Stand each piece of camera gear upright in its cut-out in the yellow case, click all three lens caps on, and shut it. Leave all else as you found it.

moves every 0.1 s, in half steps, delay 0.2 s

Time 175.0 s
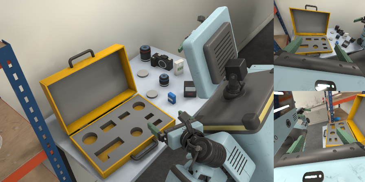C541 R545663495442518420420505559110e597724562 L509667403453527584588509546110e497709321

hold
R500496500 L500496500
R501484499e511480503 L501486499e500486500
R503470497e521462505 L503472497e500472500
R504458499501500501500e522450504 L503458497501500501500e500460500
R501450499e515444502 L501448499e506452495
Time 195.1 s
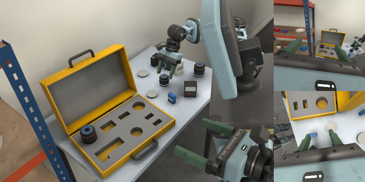C541 R514704517469589466426500567063e604671552 L520621346422510561562517577110e531670269

R430502581501484499500
R429502579504484499500
R427502578504484499500
R426502576503484497500e392496480
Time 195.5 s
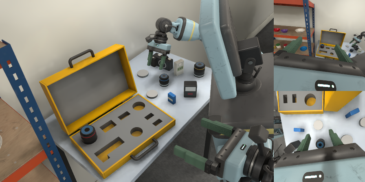C541 R501705536474589463418500557063e583686550 L520621347422510561562517577110e532670269

R429502568504486499500e402476479
R434498558504488499500e405470473
R436498543503488500500
R431500520503490500500
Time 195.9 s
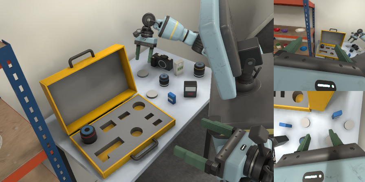C541 R486705552479590461412500547063e562683546 L520621347421510561562517577110e532670269

R429498506503492500500
R428506487504494499500
R428520460
R437538449
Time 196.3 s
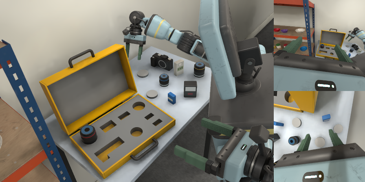C541 R472705557482590460409500541063e543675536 L520621347421510561562517577110e532670268

R460558466
R481566485
R493556495
R499538499
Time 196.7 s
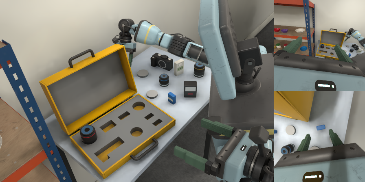C541 R461715549483591461408500540063e536679531 L520621347422510561562517577110e532670268

R500520500
R500510500
R499504499
R499504499
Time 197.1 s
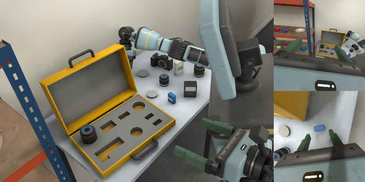C541 R461722548483591461408500540063e537681531 L520621347422510561562517577110e532670268

hold
R500500500
hold
hold
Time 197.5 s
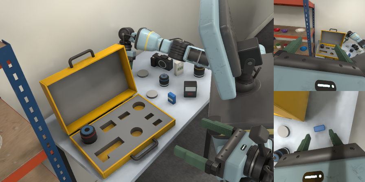C541 R461723548483591461408500540063e537682531 L520621347422510561562517577110e532670269

R501510501500500500492
R499524501
R497538497
R493544490
R491534481
R487514474
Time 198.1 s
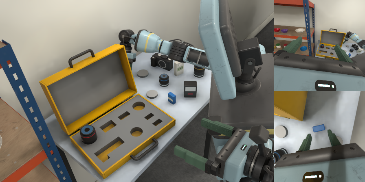C541 R460729548483591461408500540055e536685530 L520621347422510561562517577110e532670269

R491504478
R495502488
hold
hold
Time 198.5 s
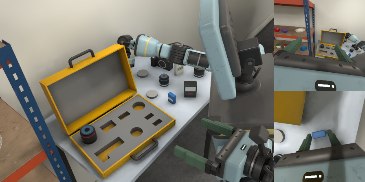C541 R458732543483591461408500540055e536687529 L520621347422510561562517577110e532670268

hold
R501500499500500500460
R501500499500500500460
R500502500500500500460
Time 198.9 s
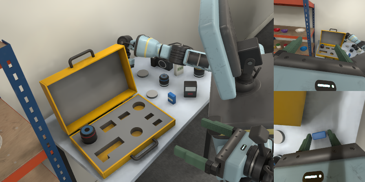C541 R458732543483591461408500540054e536687529 L520621347422510561562517577110e532670268

R500500500500500500460
hold
hold
hold
hold
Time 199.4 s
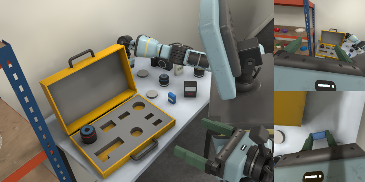C541 R458732543483591461408500540041e537687530 L520621347422510561562517577110e532670269

R504498510
R508492520
R510476526
R512458527
R509428519
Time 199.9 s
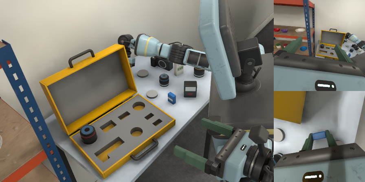C541 R460730546483591461408500540041e536685530 L520621347422510561562517577110e532670268

R504404507
R509394498500502500500
R517402492500508500500
R532430490500514500500
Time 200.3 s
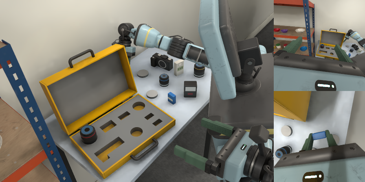C541 R461712549482591462409499541041e537676532 L520621347422510561562517577110e532670268

R543458488500518500500
R550474487500520500500
R553482475499524501500
R557494464497530500500
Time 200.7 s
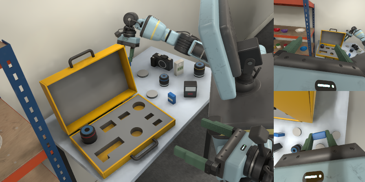C541 R470700546477591465415499552041e549679540 L520621347422510561562517577110e532670269

R554500450499534499500e585518533
R545500437499536499500
R536500424497536500500
R525502415499536501500
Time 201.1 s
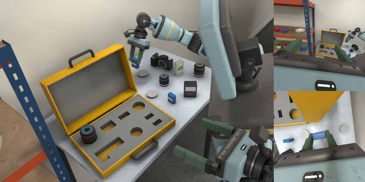C541 R481699536469591472430499571041e567683548 L520621347422510561562517577110e532670269

R519502412500536500500
R517502409499538499500
R515502416497536500500
R513506426499530501500
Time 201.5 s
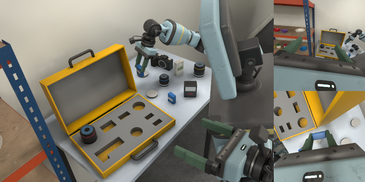C541 R486699517463591481452499588041e572684549 L520621347422510561562517577110e532670269

R510510440500524500500
R508512455500518500500
R505512473500512500500
R502512487
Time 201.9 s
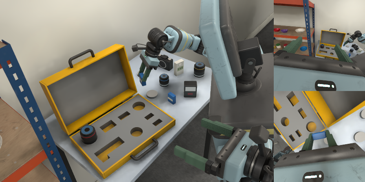C541 R488701504459591488469499595041e569686548 L520621347422510561562517577110e532670269

hold
R500502500
hold
hold
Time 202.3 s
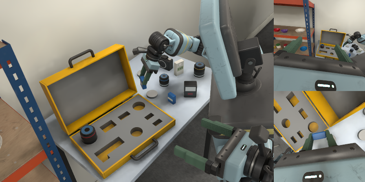C541 R489703502459591489472499596041e568687547 L520621347422510561562517577110e532670269

B500500499
B500504494
B500511484
B501519472
R499498493 B502526462
B502530456
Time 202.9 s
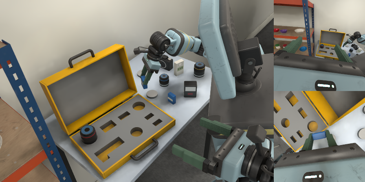C541 R491703503459591490475500597041e574687544 L517621347423510564564517575110e524670267

B502532453
B502531454
B502528458
B502524465
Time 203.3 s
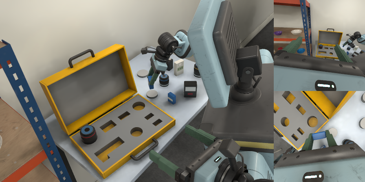C541 R500703501458591495488499599041e588687531 L505621343433510573574517565110e501670264

B501518474
B500510485
hold
hold
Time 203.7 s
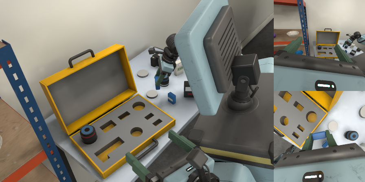C541 R506703499458591500497499600041e596687523 L496621341440510580580517558110e487670263

hold
hold
hold
hold
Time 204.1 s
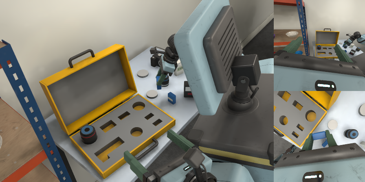C541 R507703500458591499498499600041e596687523 L497621342440510580580517558110e487670263

hold
hold
hold
hold
